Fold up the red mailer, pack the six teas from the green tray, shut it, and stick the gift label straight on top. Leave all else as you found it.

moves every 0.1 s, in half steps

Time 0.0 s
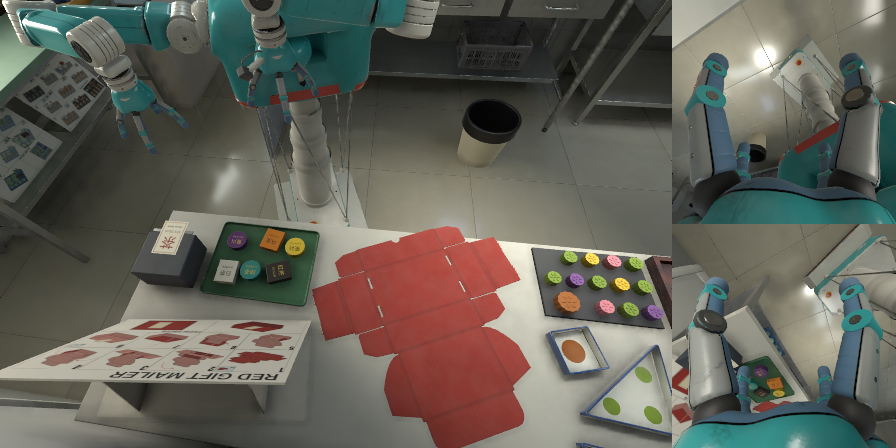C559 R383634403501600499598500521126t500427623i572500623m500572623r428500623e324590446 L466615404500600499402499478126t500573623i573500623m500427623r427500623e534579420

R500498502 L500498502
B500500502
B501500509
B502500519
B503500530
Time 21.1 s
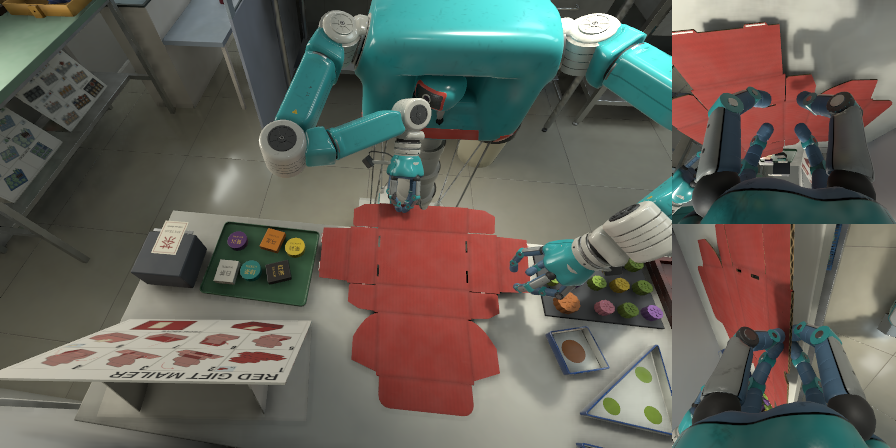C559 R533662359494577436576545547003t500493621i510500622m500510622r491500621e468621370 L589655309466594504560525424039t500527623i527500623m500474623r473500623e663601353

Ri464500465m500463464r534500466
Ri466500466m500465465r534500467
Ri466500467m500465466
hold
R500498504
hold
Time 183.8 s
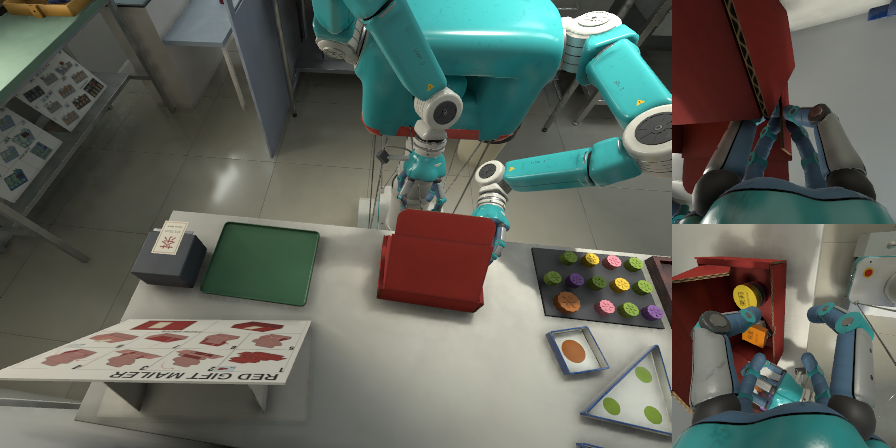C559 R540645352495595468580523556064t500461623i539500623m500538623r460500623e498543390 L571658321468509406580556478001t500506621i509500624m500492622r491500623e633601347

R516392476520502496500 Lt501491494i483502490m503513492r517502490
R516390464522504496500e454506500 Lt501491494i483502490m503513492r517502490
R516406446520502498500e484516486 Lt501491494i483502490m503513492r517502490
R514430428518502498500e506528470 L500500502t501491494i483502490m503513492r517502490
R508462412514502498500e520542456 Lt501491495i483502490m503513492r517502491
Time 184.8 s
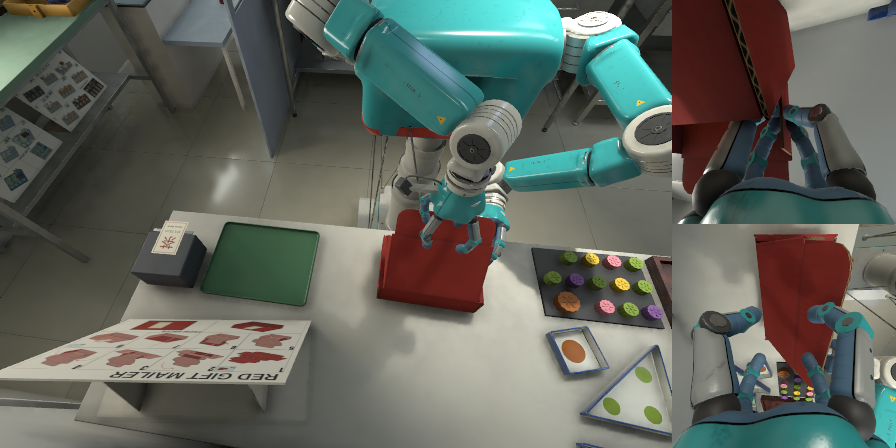C559 R543628322498600491581506558064t500461623i539500623m500538623r460500623e494558377 L571658321468509406580556478001t500506622i509500624m500492622r491500623e633601348

R504530520 Lt501491494i483501490m504513492r517501490
R504530526498502500500e498492506 Lt501491494i483501490m504513492r517501490
R502534522496502500500 Lt501491494i483501489m504513491r517501490
R502540516494500500500m500502501 Lt501491495i483501490m504513492r516501491
R500542510494498502500 Lt501491495i482501489m504513492r516501491
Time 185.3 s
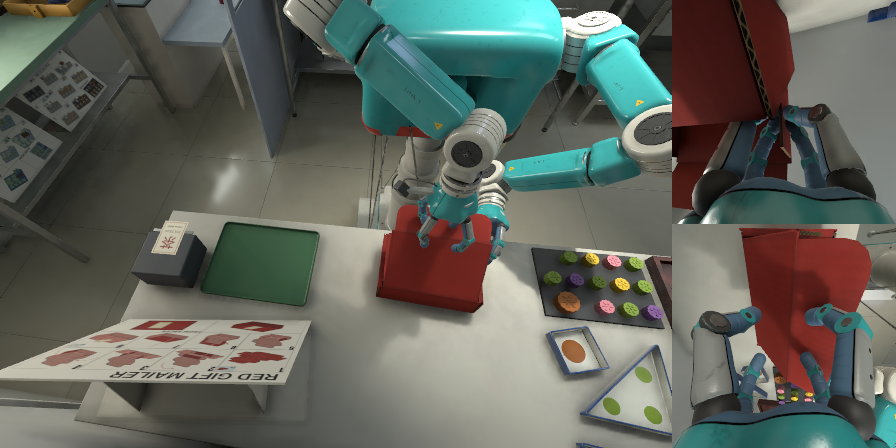C559 R544636326499599488582508557062t500461623i536500622m500536622r460500623e494557377 L571658322468510406580556478001t500506621i510500624m500492622r491500623e633601347

R498540504496500502500i504500502m500505502 Lt501491495i482501489m504513492r516501491
R498528500 Lt501491495i482501489m504513492r516501491
Ri505500502m500506502 Lt501491494i482501489m504513492r516501491
Ri506500502m500506502 Lt501491494i482501489m504513492r516501491
Ri507500502m500506501 Lt501491494i482501489m504513492r515501491
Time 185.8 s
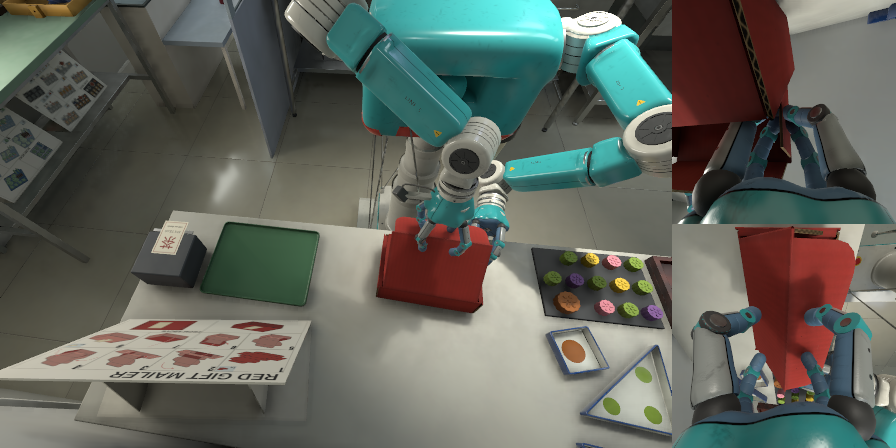C559 R544639326498599487582509557064t500461623i536500622m500538623r460500623e494559376 L571658321468510406580556479001t500506621i510500624m500492622r491500623e633601347

R498510502i508500502 Lt501492495i482501489m504513492r515501491
Ri508500502 Lt501492495i482501489m504513492r515501491
Ri509500502m500502500 Lt501492495i482501489m504513492r515501492
Rm500498499 Lt501492495i482501489m505513492r515501492
R498506500i509500502m500497499 Lt501492495i482501489m505513492r515501492
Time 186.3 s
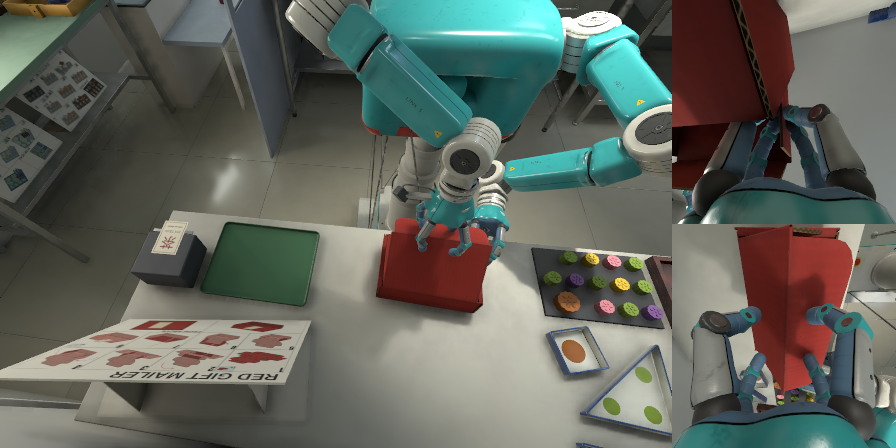C559 R544640326497599487582510557067t500461623i538500623m500542623r460500623e494559376 L571658321468510406580556479001t500506621i510500624m500492622r491500623e633601347

R498500500i509500502 Lt501492495i482501489m505513492r515501492
R500494500500502500500m500498500 L502496500500502498500t501492495i482501489m505513492r515501492
R500488498 Lt501492495i482501489m505513492r515501492
R500484500500502498500 L500494502502500498500t501492494i482501488m505513492r515501491
R500482504502504498500i502500501 L500494502t501491494i482501488m505513492r515501491
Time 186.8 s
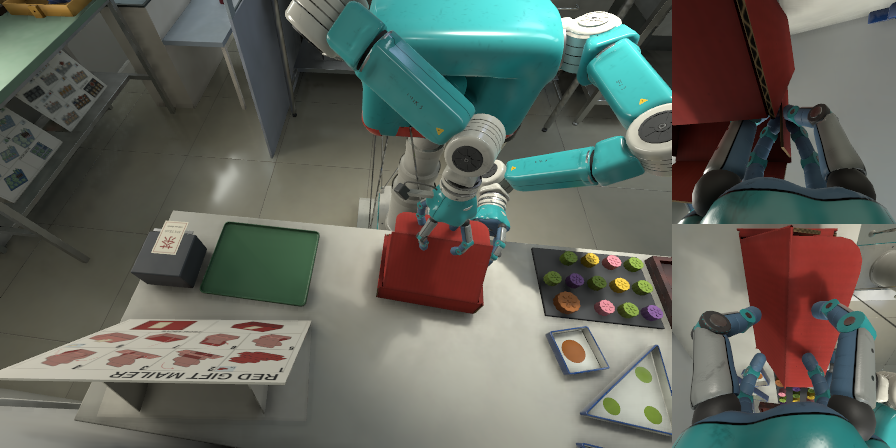C559 R544637326498599488583509555065t500461623i545500624m500540623r460500623e494559376 L571658321468512406580556479001t500506621i509500624m500492622r491500623e633600348

R500484508 L500494502502500498500t501491494i482501488m505513492r515501491
R502488510502500500500i499500500e504490506 L500496502504502498500t501491495i482501489m505513492r515501492
R504494512i498500499 L500496502t501491495i482501489m505513492r515501492
R502504510502500498500i497500499 Lt501491495i482501489m505513492r515501492
R500514504i497500499 L500496502500500498500t501491495i482501489m505513493r515501492
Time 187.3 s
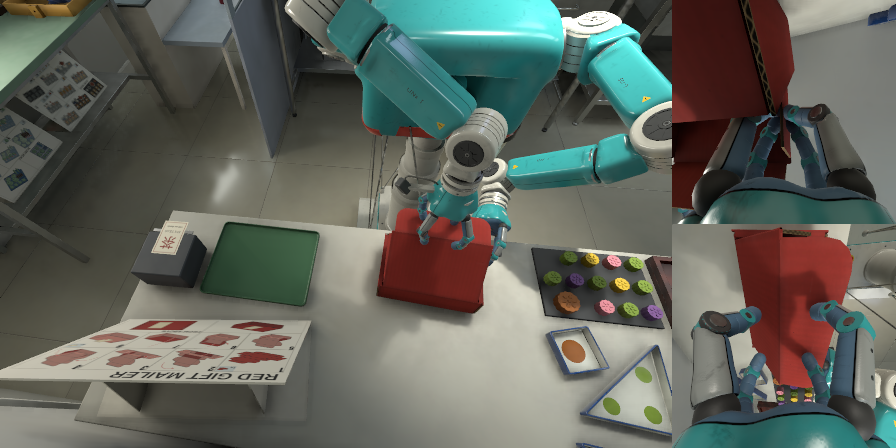C559 R545636328498600490583507555065t500461623i542500624m500539623r460500623e494557377 L571657321467513406581556480001t500506622i509500624m500492622r491500623e634599348

R500518500502500500500 Lt501491495i482501489m505513493r515501492
R500516500i497500500 Lt502491495i482501489m505513493r515501492
R500512500 Lt502491494i482501489m505513492r515501492
R498510500i498500500 Lt502491494i482501489m505513492r515501492
Lt502491494i482501489m505513492r514501492
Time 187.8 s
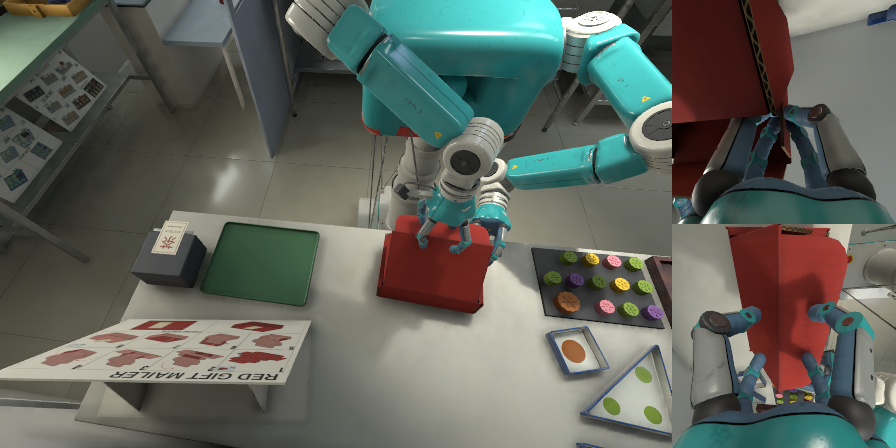C559 R545639328499600491583506555064t500461623i541500623m500539623r460500623e494559376 L571657321468513406581555480001t500506622i509500624m500492622r491500623e634599348

Lt502491495i482501489m505513492r514501492
Ri498500499 Lt502491495i482501489m506513492r514501492
Ri497500499 Lt502491495i482501489m506513492r514501492
Rm500501501 Lt501495497i490501494m503507496r508501496
R498498500i499500500 Lt500499500i499500500m500501500r501500500
R498496500i501500500 L500494504t500501500i501500500m500499500r499500500
R498492498 L500490504t500503500i503500500m500497500r497500500
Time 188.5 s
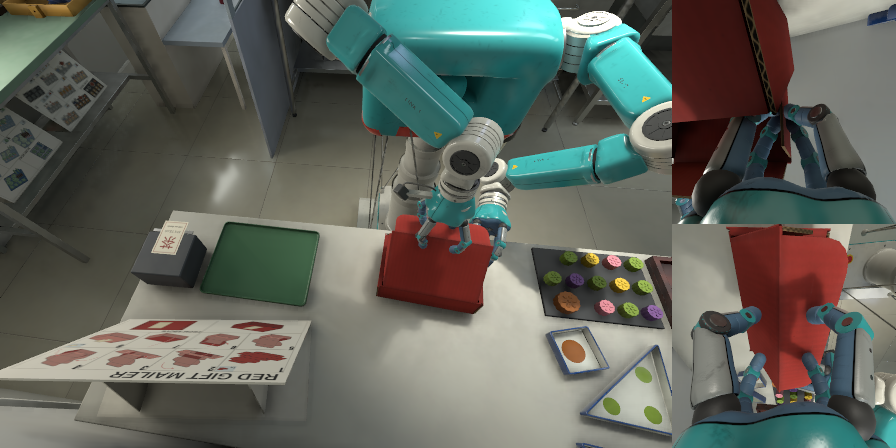C559 R545639328499600491583506556065t500461623i538500623m500539623r460500623e494559376 L571657321468514406581555480003t500508623i511500625m500491623r491500623e634598348

R500490498 L500484506500502500500t500504499i503500499m500496499r496500499
R500492498 L502482510500504500500i503500499r496500500
R500494500 L506484518500508498500i502500499m500497500r496500500
L512490532500514498500
Rm500499500 L520492538500516498500e520482502
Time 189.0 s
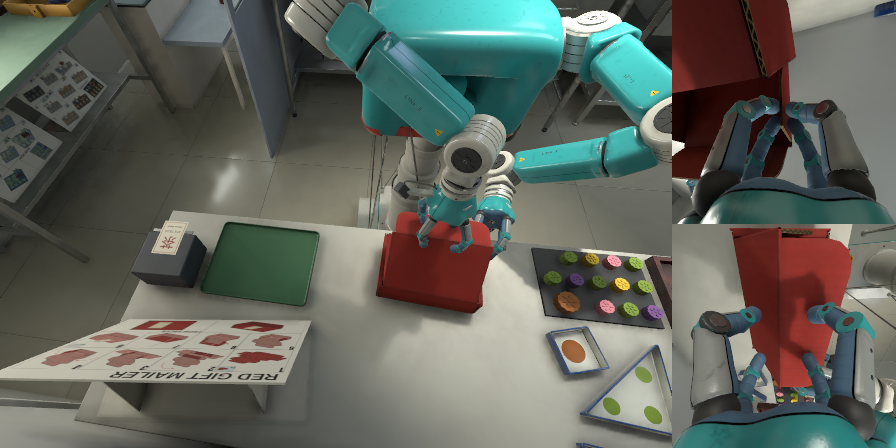C559 R545637327498600491583506556066t500461623i539500623m500540623r460500623e494559376 L572654325462514409580555475011t500512622i515500624m500487622r485500623e637595348

L530492536502514496500i501500500e522476504
L542488520506518488500t500501501m500499500e556462512
L560484490508526478500t500502501e608436528
Rm500498500 L566480464510536470500t500502501i499500500r501500500e634420552
L554480450514540466500t500502501m500499501e618414566
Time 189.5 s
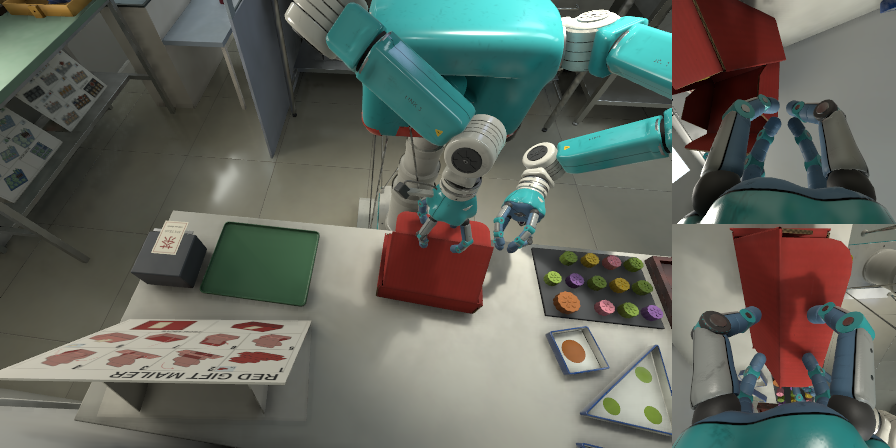C559 R545637327498600491583506555066t500461623i539500623m500540623r460500623e494559376 L585651326446526420580544460013t500513622i516500624m500486622r485500623e657581354

L542484444514542464500e578422564
L526488438516544462500e540438548
L514494430516548460500e518462528
L502500428518548458500e506498504
Rm500498500 L486510428518548456500e496536480
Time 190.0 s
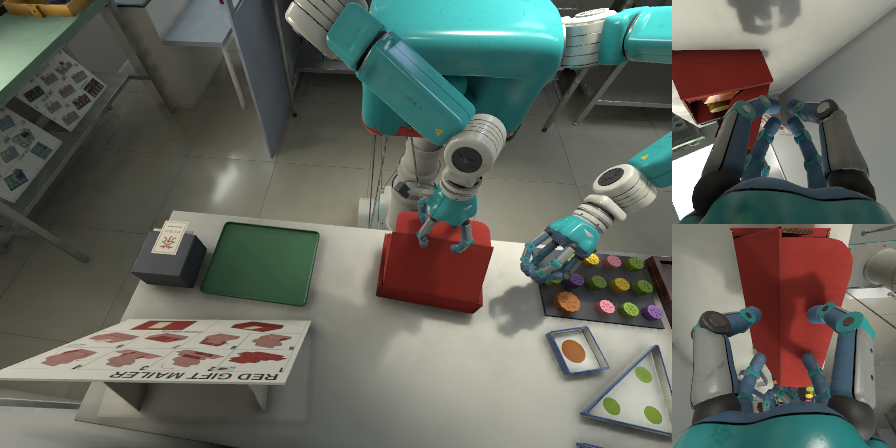C559 R545637327498600491583506555065t500461623i539500623m500540623r460500623e494559376 L590650308434557451570523432015t500514623i515500624m500485623r486500623e669569364

L474514430516546456500e478562460
R498500500 L464518432514544460500e452570450
L458520434514540464500
L438524444512532472500
L410532456506518482500
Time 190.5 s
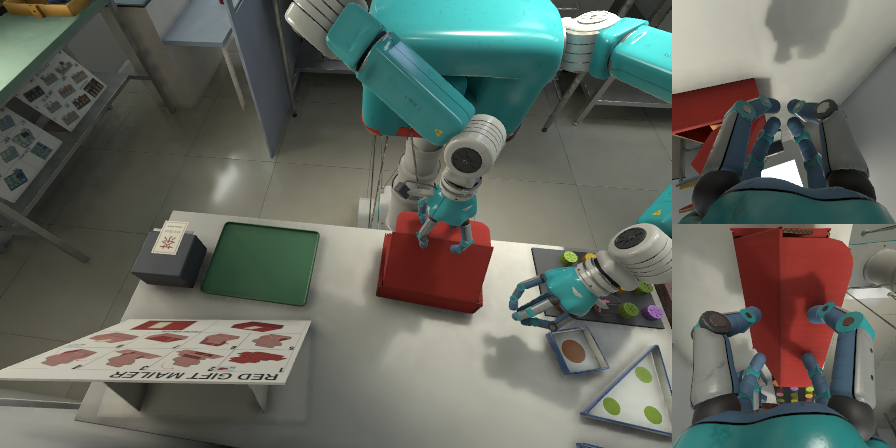C559 R545637327498600491583506555065t500461623i539500623m500540623r460500623e494559376 L580656291446583484546513412015t500514623i515500624m500485623r486500623e652586351

Rm500497500 L390540470502508492500
L386540484
L396534498
L406528512
L420522518
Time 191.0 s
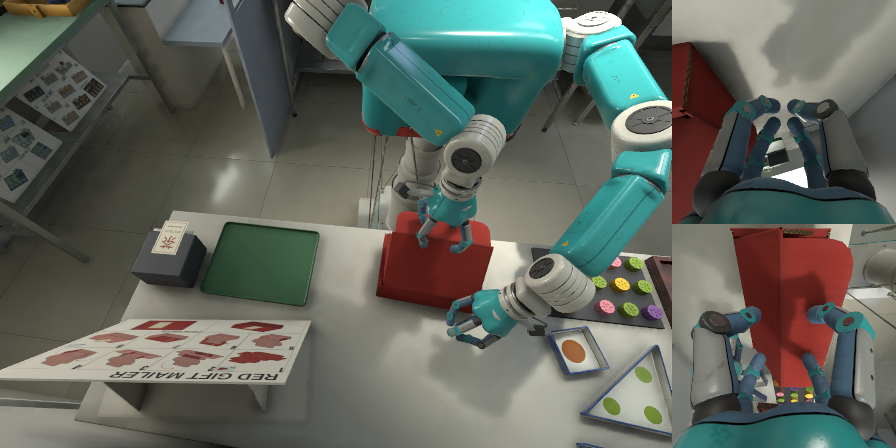C559 R545637327498600491583506555065t500461623i539500623m500540623r460500623e494559376 L551667288449585487543513411015t500514623i515500624m500485623r486500623e623600348

L440516516
Rm500497500 L462510510
L484502504
L496498502
hold
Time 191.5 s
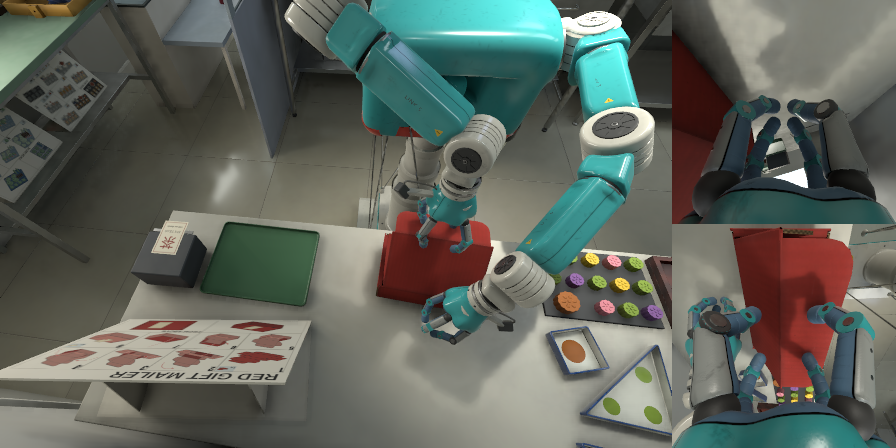C559 R545637327498600491583506555065t500461623i539500623m500539623r460500623e494559376 L542670290449585487543512411015t500514623i515500624m500485623r486500623e615603350

Rm500497500
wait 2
L502496500
L502496498
hold
L500498502
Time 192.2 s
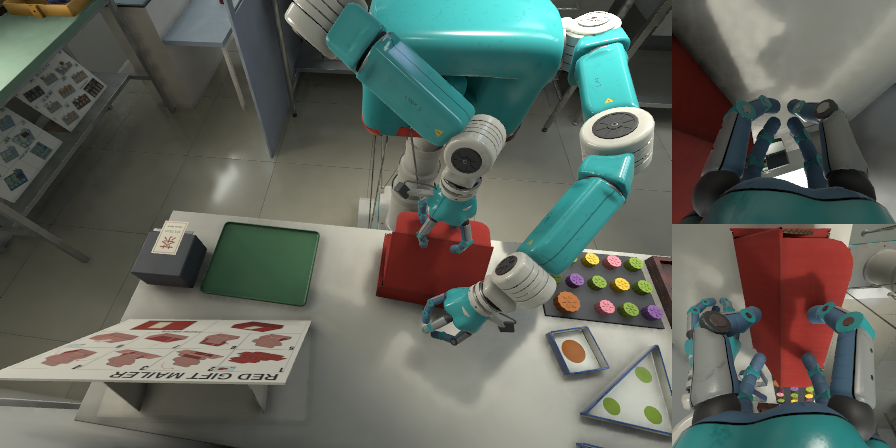C559 R545637327498600491583506555065t500461623i539500623m500539623r460500623e494559376 L542669290449585487543512411015t500514623i515500624m500485623r486500623e615603350

hold
hold
R500496502 L498498506
R500494504 L496500510
R500490506 L492500516
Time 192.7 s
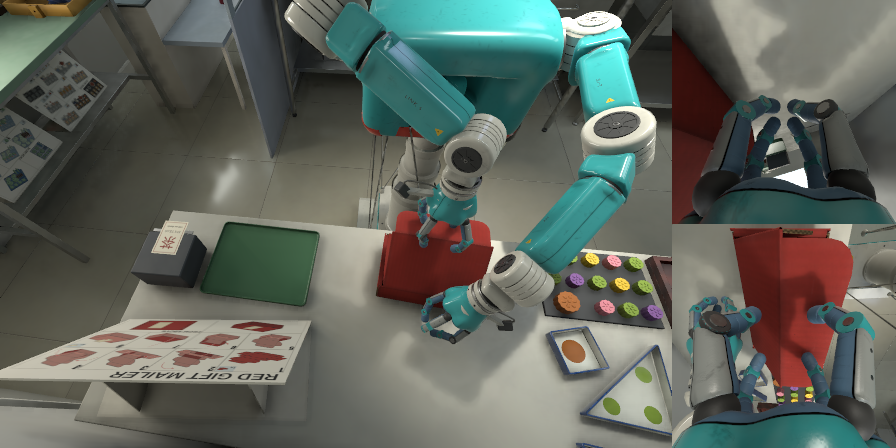C559 R545637327498600491583506555064t500461623i539500623m500538623r460500623e494559376 L542670291449585487543512411015t500514623i515500624m500485623r486500623e616603350

R502488508 L492500520
R502488510500500500500 L492500520500498500500
R504490512 L496500516
R504492512m500501500 L498498512
R504492510i500500501m500502500 L498496508
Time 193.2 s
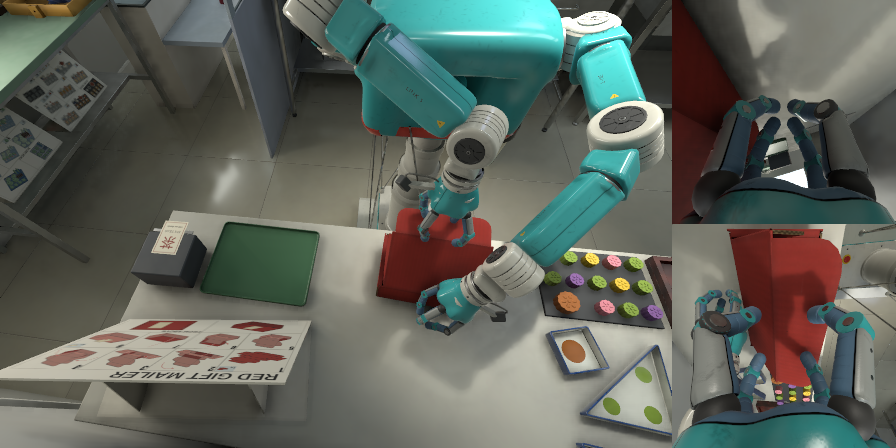C559 R545635330498600491583506555062t500461623i539500623m500536623r460500623e493557377 L540670295449585486544512411015t500514623i515500624m500485623r486500623e617600349

Rm500503500
hold
hold
R500506502498504500500e506496502
R500514502
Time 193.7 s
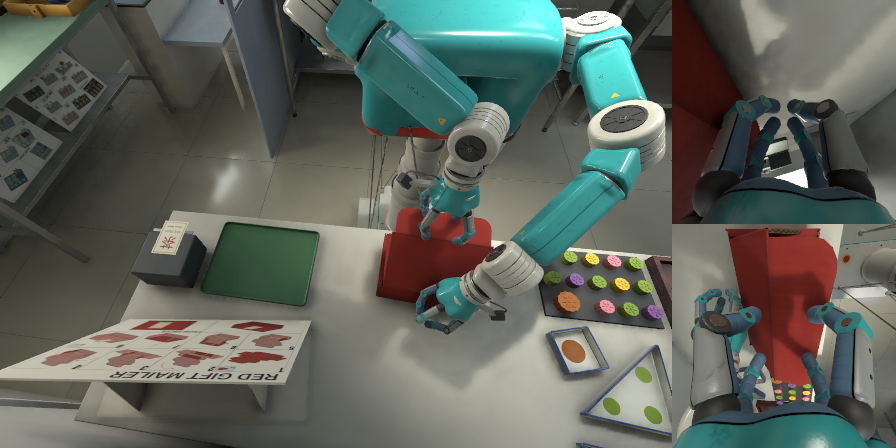C559 R545635330498600491584506554064t500461623i539500623m500539623r460500623e494556378 L540670295449585486544512411015t500514623i515500624m500485623r486500623e617600349

R502522502496504500500
R500530500494504502500i501500500 L500498502
R500532496490502502500
R498530492486500502500
R498528490478500504500e526488508
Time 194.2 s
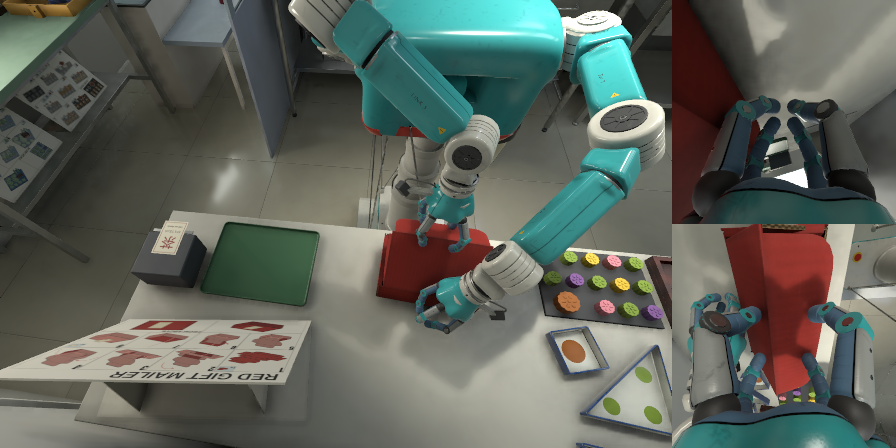C559 R545642329497599484585511552065t500461623i540500623m500539623r460500623e496557377 L540670296449585486544512411015t500514623i514500623m500485623r486500623e617600349

R498530492472500508500i499500500
R498530496478500506500
R498532498486502504500m500500501
R498534502488502504500m500499501 Li501500500
R500532508484500504500
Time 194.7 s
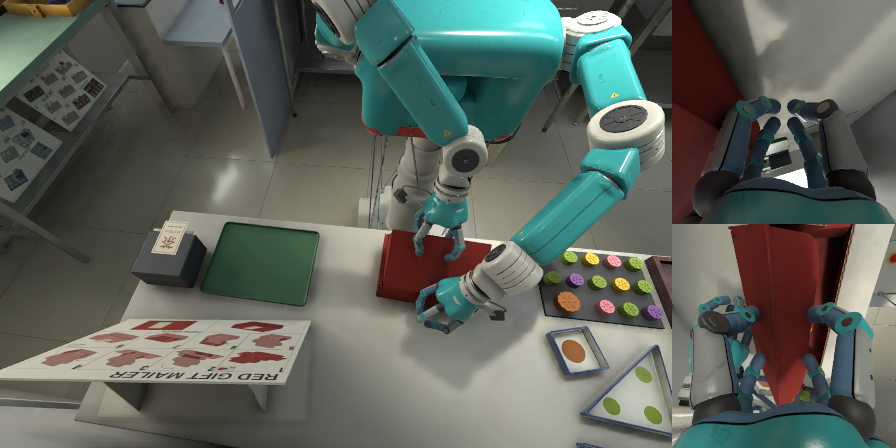C559 R545651328492594468584524548067t500461623i539500623m500541623r460500623e504555379 L540670296449585487544512411015t500514623i514500623m500485623r486500623e617600349

R502526510484500504500
R502520508488500504500m500497500 Li502500500
R500510504492500502500r501500500
Rm500496500
Rt500501500
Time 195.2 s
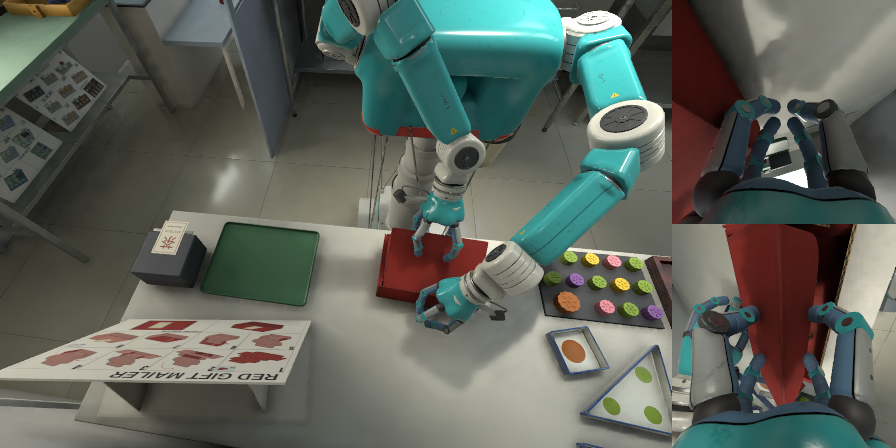C559 R546655329490590459583530546068t500460623i540500623m500541623r460500623e511553381 L540670295449585486544512411015t500514623i514500623m500485623r486500623e617600350

Rm500495500
R500502500r502500501e496508494
R500506502496502500500e500506496
R500510506492500502500e510504498
R500516508488500504500m500494499e522506500 L500498502500500500500
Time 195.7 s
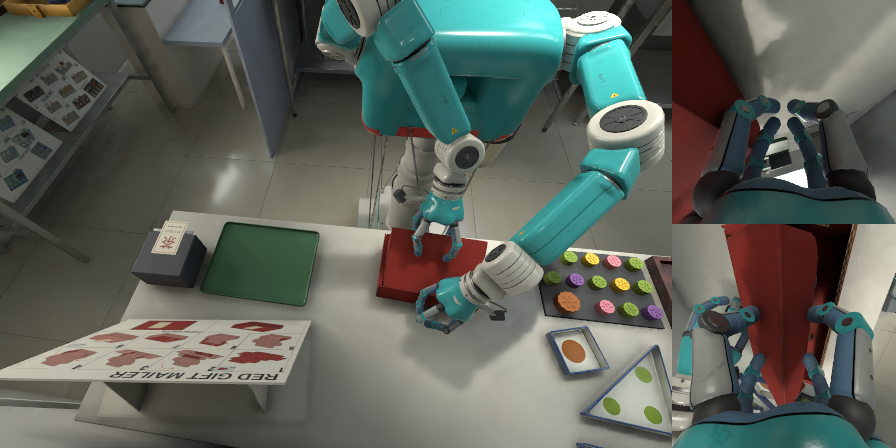C559 R546655330490589456583532545067t500460623i540500623m500541624r460500624e511554381 L540670295449585487544512411015t500514623i515500623m500485623r486500623e617600350

R502520510488500504500t500502500r503500500e526508500
R502518510492500502500
R502514506m500494499
R500508504m500494499r504500499
R500504502500500500500
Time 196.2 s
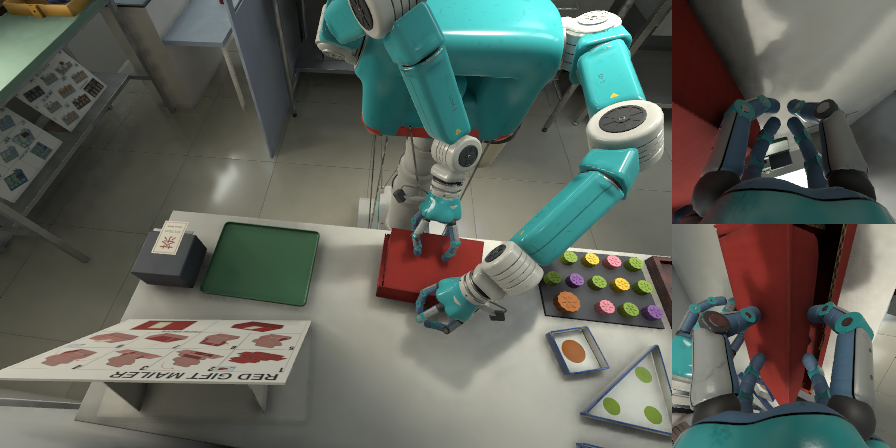C559 R546659331488586450583536543066t500461623i540500623m500540623r459500624e516555381 L540670296449585487544512411015t500514623i515500623m500485623r486500623e616600350

hold
Rm500493499r505500499
R500500502
R502500504504500500500
R502500508510500498500r506500500
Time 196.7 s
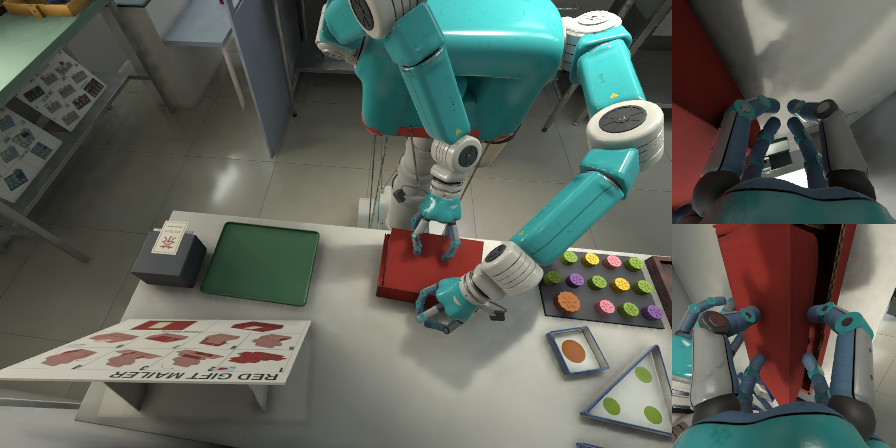C559 R546659331488586450583536543065t500461623i539500623m500540623r459500623e516555381 L540670296449585487544513411015t500514623i515500623m500485623r486500623e616600350

R502502512520500494500
R504504516530500492500r507500499
R504508512540500492500
R504510508548500490500r508500499 L502496500i499500500
R502512506550500488500t500500501r508500499 L506494498
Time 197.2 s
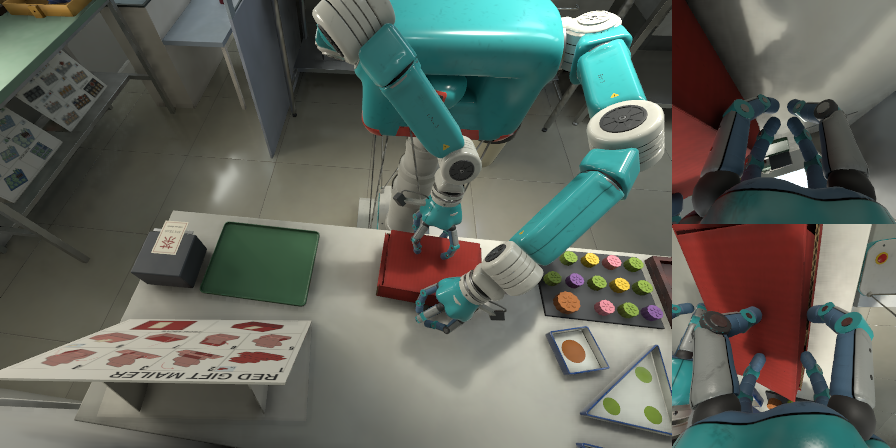C559 R547661334494597477585517550060t500462623i539500623m500535623r460500623e502562374 L540671296449585487544512411015t500514623i516500623m500485623r486500623e617600349

R500510504548500488500t500499500m500499499 L510490494
R500508504538500492500m500504501e472552478 L516484490
R500506504526500494500m500505501r501500500 L522482488
Rm500505501r496500501 L526480486
Rr495500501 L526480486
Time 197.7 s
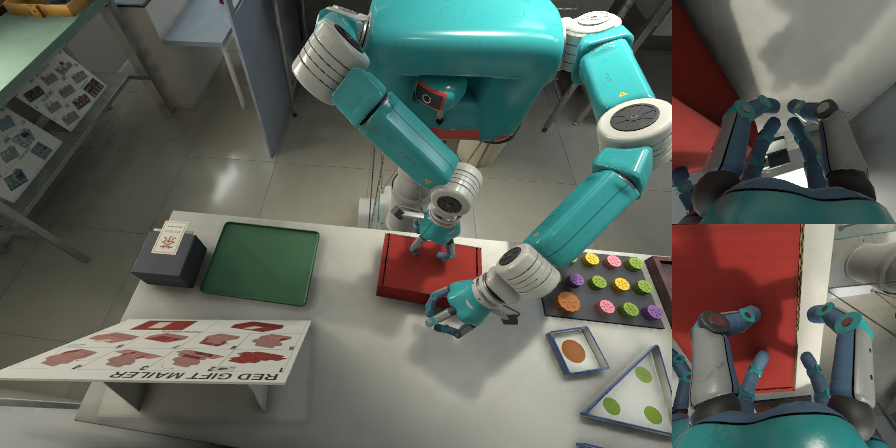C559 R547663335501600506585496552064t500460623i539500623m500538623r466500623e495574369 L545667292449585487544512411015t500514623i515500623m500485623r486500623e620598349

L520484490
R500500502502500500500r495500501 L512490494
L504494498
Rr495500501
Rr494500501
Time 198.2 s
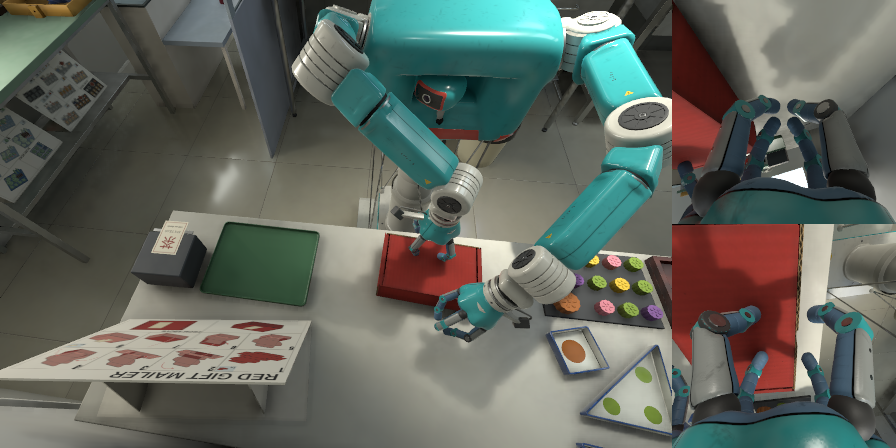C559 R547663335501600506585496552065t500460623i539500623m500539623r464500623e495574368 L548665291449585487544512411015t500514623i515500623m500485623r486500623e622598349

Rr493500501
hold
Rr493500501
R500494502t500508500i491500500m500491500r507500501 L506488500t500508500i508500500m500492500r492500500
R498480502t500512500i488500500m500488500r511500501 L516470498t500512500i512500500m500488500r488500500
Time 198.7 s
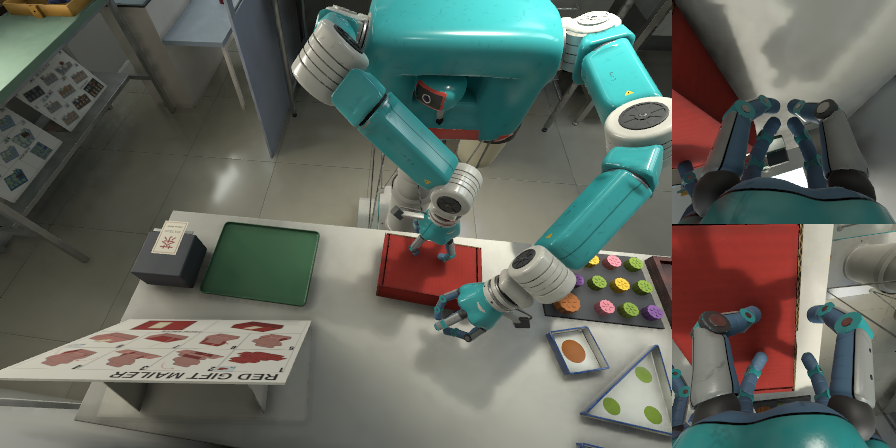C559 R547663336501600506585496552063t500462623i538500623m500538623r462500623e495574368 L548665291449585487544512411017t500515623i516500623m500485623r485500623e622597349

R486464504496500500500t500512500i488500500m500488500r512500500 L534450506502500494500t500511500
R462452510490498502500t500503500i495500499m500496499r505500499 L550438522508498484500
R428452516482498504500t500507498i489500497m500489497r511500496e442436538 L556440542516498472500r496500500
R392462520474498504500t500501499i498500499m500498499r503500499e422428554 L556460564524496460500
R370470526468496504500t500506498i492500498m500492498r508500498e408430568 L548478568524496458500
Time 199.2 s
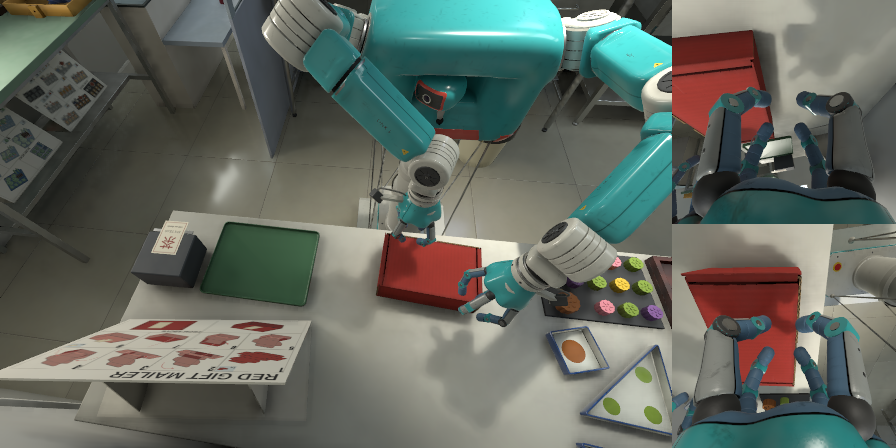C559 R532653338499600493585504553036t500475622i524500622m500524622r477500622e482561377 L561652299466594495548513413039t500526623i526500623m500474624r474500623e627581351

R358474530464496506500t500501501i501500501m500501501r499500501e396444578 L536486556518498466500
R358476532464496506500t500501500i497500500m500497500r502500500e368484580 L520492536510498478500
R360480532464496506500t500499502i503500502m500503502r497500502e346524588 L508498516
R356482530464496506500t500502499i496500499m500497499r504500499e350540606 L500498504502500498500
R356484530464496508500t500500501i502500501m500502501r498500501
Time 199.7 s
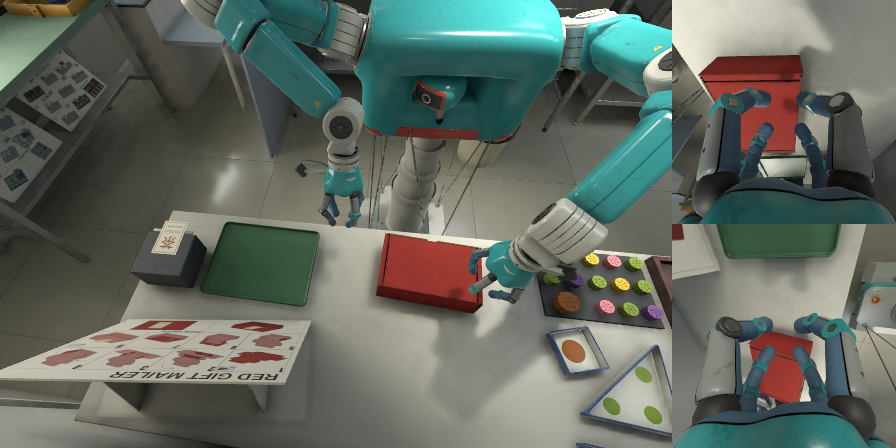C559 R493648345495592460582526551034t500476623i523500623m500523623r477500623e446559401 L566651307483598504552512415039t500526623i527500623m500474624r473500623e625576353

R358488532466496508500
R358498534470496506500 L500498502
R360506534472498504500t500499500
R364512534474498504500
R366514536476498504500e484580652
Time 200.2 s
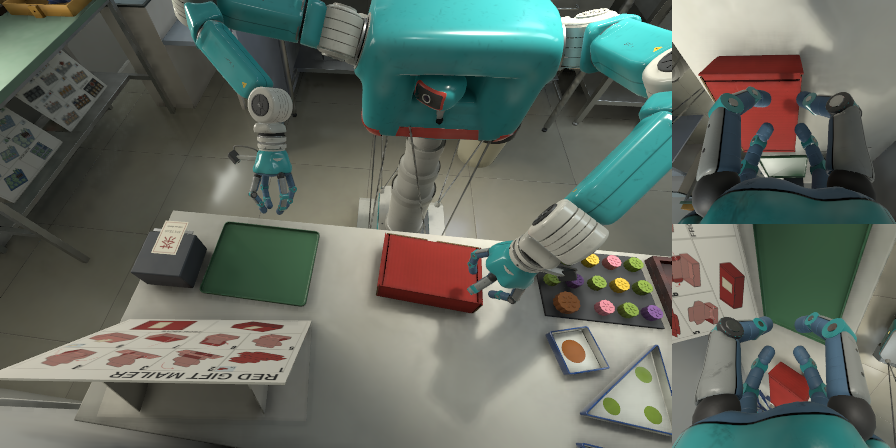C559 R455648353493577436579544544036t500475623i524500623m500524623r476500623e422580444 L566651307483598504552512415039t500526623i527500623m500474624r473500623e625576353

R360514536476498504500
R344514540474500506500
R348514540472498506500
R362516536474498504500
R370518530476498504500
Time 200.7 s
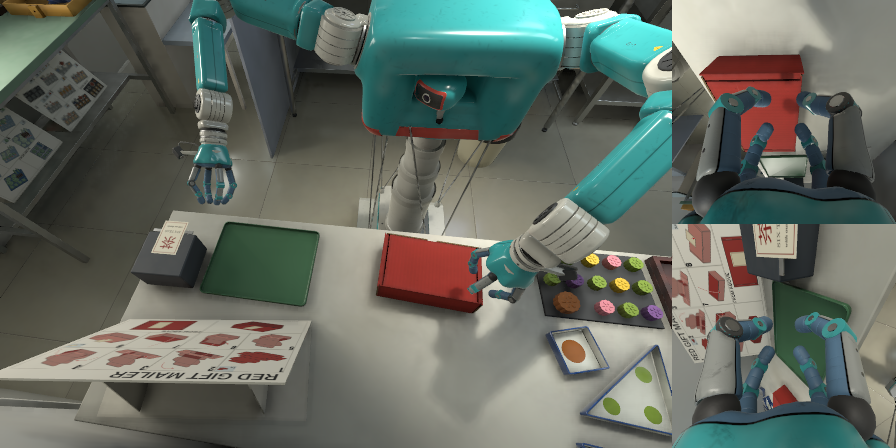C559 R417653363491560420576556534036t500475623i524500623m500524623r476500623e426586469 L566651307483598504552512415039t500526623i527500623m500474624r473500623e625576353

R386520520480498504500e496476474
R414528504486500502500e486494452
R444532488490500502500e482508446
R472526480e486506450
R490516484
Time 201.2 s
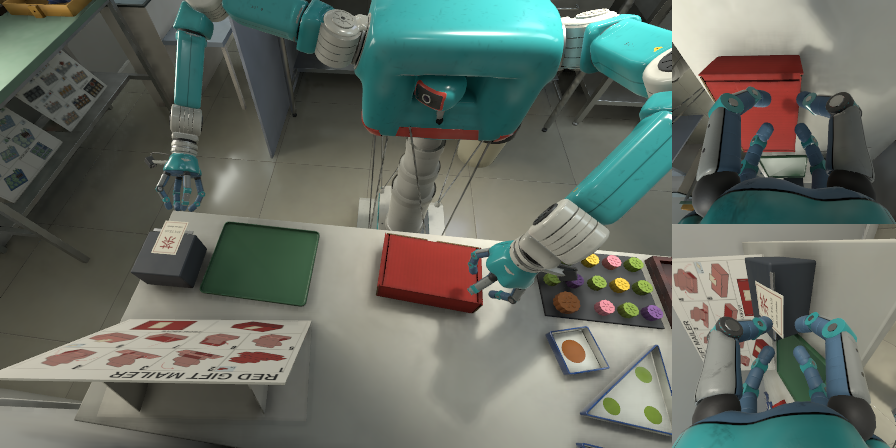C559 R396660363491550414574561528036t500475623i524500623m500524623r476500623e423584458 L566651307483598504552512415039t500526623i527500623m500474624r473500623e625576353

R500508494
R500500500
R500498502
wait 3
L500498502
hold
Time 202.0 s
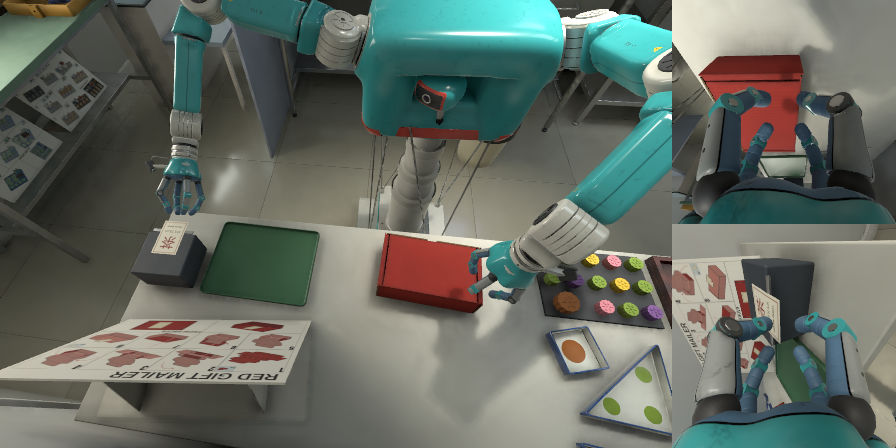C559 R396662362491550414574561528036t500475623i524500623m500524623r476500623e422585455 L566651307483598504552512415039t500526623i527500623m500474624r473500623e625576353

hold
R498498496t500505500i495500500m500495500r505500500 L500498502
R496500488
R494502480500502500500t500505500i495500500m500495500r505500500 L500498502
R494504474t500505500i495500500m500495500r505500500
R494502474t500505500i495500500m500495500r505500500
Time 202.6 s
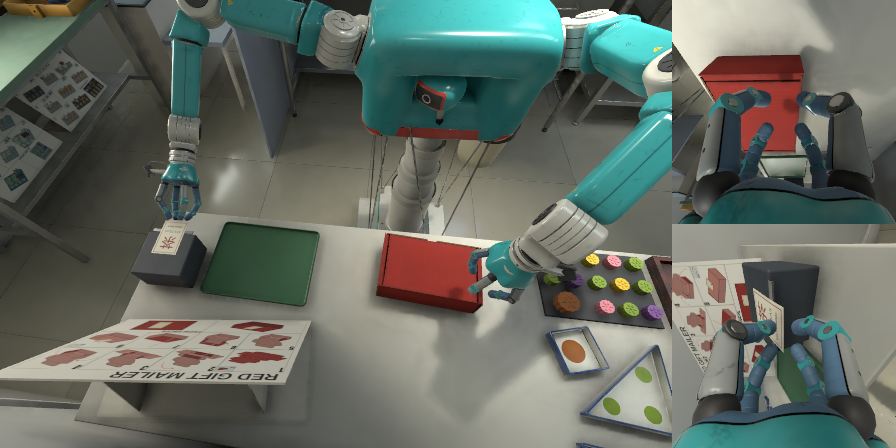C559 R395663357490550414574561528025t500481623i519500623m500519623r481500623e421585451 L566651307483598504552512415039t500526623i527500623m500474624r473500623e625576353

R496502478t500505500i495500500m500495500r505500500
R496500484t500505500i495500500m500495500r505500500
R498498492t500505500i494500500m500495500r505500500
Rt500505500i494500500m500495500r505500500
Rt500505500i494500500m500494500r506500500
